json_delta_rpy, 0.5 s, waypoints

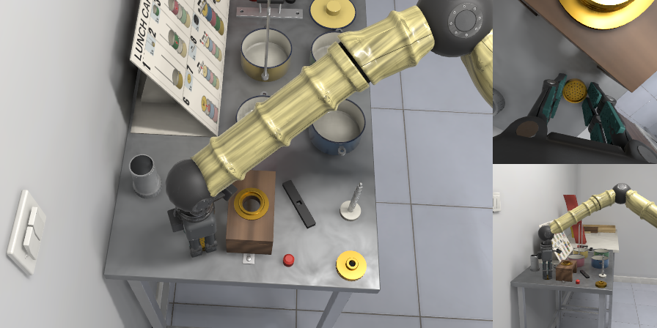R 834 -221 27, 0 0 -100, -43 90 0, 40. Base. Camera 700 206 1157, 5 -47 -88, -99 -12 1

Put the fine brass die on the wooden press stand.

{"arm": {"position": {"x": 0.0, "y": 0.0, "z": 60.0}, "rotation": {"roll": 0.1, "pitch": -0.1, "yaw": 5.0}, "grip": 0.27}, "base": {"forward": 0.2, "left": 0.0, "turn_left": 0.0}}
